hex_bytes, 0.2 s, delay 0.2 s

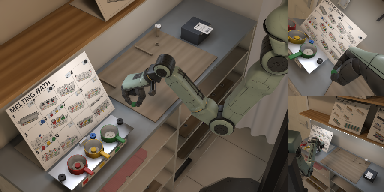R -43 1293 1196, 1 100 0, -93 1 38, 5, tips 19 39 149, 21 72 150, 8 54 76, -13 51 67. Base. Camera 1422, 0 72 69, 100 0 0

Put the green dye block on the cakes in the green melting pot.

A318AB815800800800FFF800800800800800800800800800800800800800800800
